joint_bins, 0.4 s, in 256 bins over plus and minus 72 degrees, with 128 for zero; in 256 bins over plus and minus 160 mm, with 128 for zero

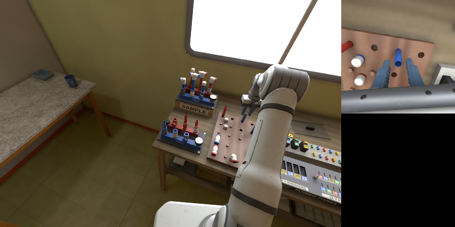R joints 21 54 71 0 55 -18, 685 -242 77, -1 0 -100, -6 -100 0, 29. Torso joints 574. Base. Camera 4 156 743, 69 5 -72, 8 -100 0

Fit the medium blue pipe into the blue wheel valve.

128 131 128 128 125 128 67 128 128 128 128
